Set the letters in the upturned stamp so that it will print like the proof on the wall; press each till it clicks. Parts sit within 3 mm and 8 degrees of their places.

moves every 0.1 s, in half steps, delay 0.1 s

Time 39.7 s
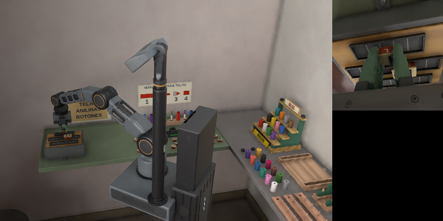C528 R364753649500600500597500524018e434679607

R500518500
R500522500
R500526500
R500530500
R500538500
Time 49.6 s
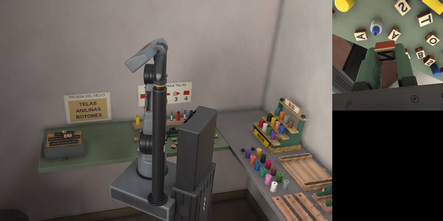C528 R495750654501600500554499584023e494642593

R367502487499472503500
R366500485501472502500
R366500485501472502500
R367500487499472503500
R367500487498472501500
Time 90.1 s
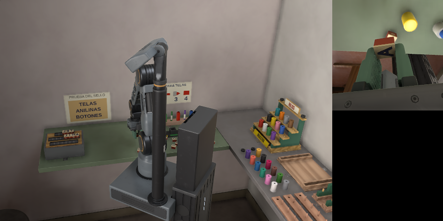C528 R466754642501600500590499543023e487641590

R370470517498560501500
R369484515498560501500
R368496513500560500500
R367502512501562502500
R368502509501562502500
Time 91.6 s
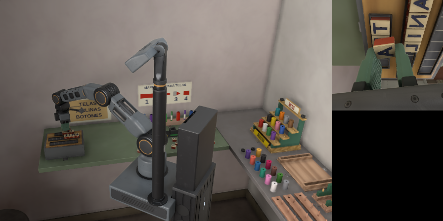C528 R364748647501600500539500408023e437674605

R449508498498524501500
R475514500499512503500
R491510500501504502500
hold
hold
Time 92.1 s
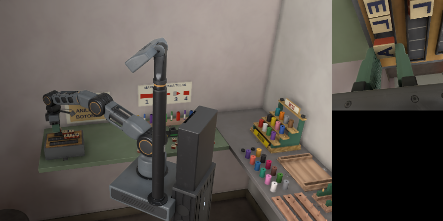C528 R355750646500600500525500403023e429688607

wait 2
R501506502
R504514503500502500500
R504518503
R503516501
R501516502
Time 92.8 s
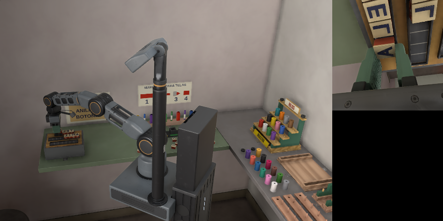C528 R355752647500600500524500403023e429689607

R501518502
R500522500
R502526499
R500530500
R500538500
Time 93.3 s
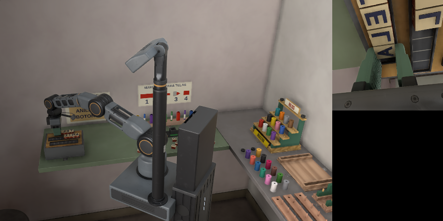C528 R355756647499600501524501403023e428689607

R500540500
R500536500
R500518500
R500498500
R500494500
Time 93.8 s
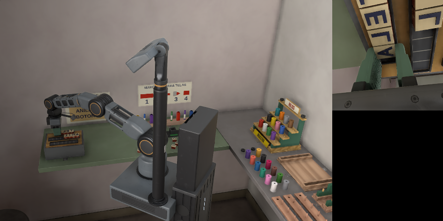C528 R355756647499600501524501403023e428689607

hold
hold
hold
R500500500499500498510
R500502500
R500504500
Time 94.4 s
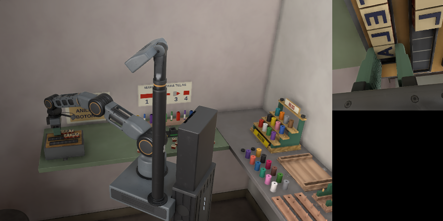C528 R355755647500600500524500403023e428689607

hold
hold
hold
hold
hold
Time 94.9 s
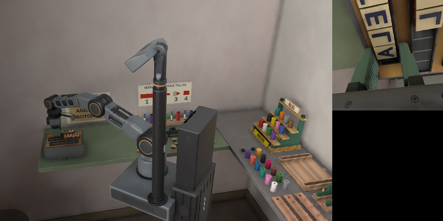C528 R355756647500600500524500403033e428690607

R500488500
R503478501
R507468501500498500500
R516470500500496500500
R537478500500494500500
R566490500500490500500
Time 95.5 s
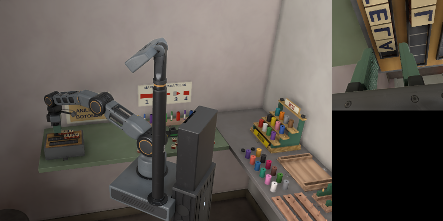C528 R357750647500600500525500403033e430686607

R598496499500484500500
R618498499500480500500
R630500499500476500500
R634500499500476500500
R636500498499476498500
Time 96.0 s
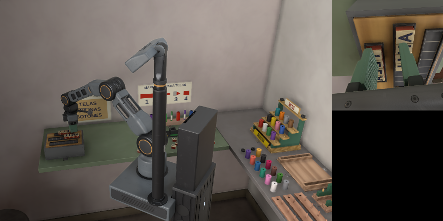C528 R382749646499600500540501408033e446663604

R636500498499476498500
R634500499499478498500
R634500499500478500500
R634500499500476500500
R635500501499476498500
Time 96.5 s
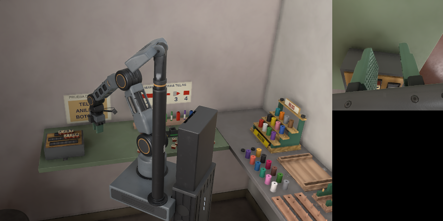C528 R417749646499600500558501419033e466649598

R635502501499476498500
R634504499499476498500
R634510499499476498500
R633518502501476497500
R633524502502476499500
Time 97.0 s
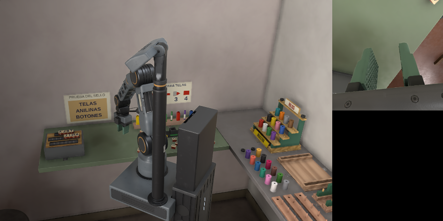C528 R452750645499600500574500433033e482642592

R635528501500476500500
R635532501499476498500
R635536501499476498500
R635538501499476498500
R634536499501478497500
